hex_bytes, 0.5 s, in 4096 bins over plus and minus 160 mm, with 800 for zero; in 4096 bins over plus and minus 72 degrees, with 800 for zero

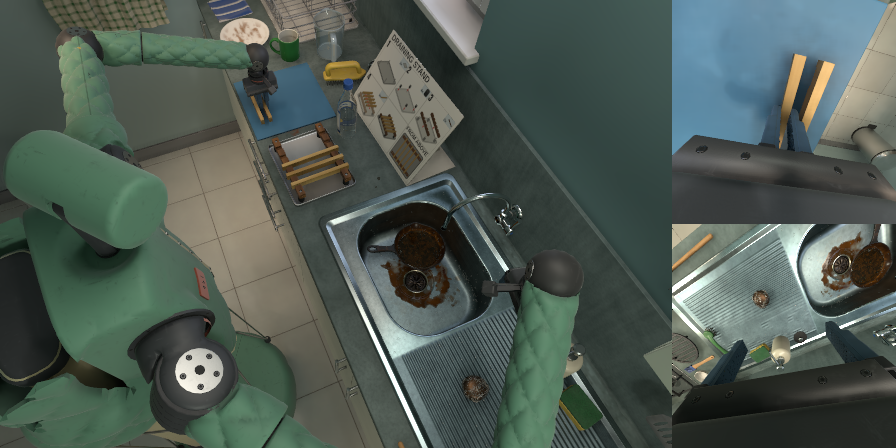R 367 920 301, 0 100 0, -16 0 99, 110. L -257 1241 1196, 0 100 0, -92 0 -39, 11. Base. Camera 2140, 0 87 49, 100 0 0

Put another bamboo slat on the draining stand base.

8037FC7FE8008008000008E67E854B7FE80381DFFF800800800
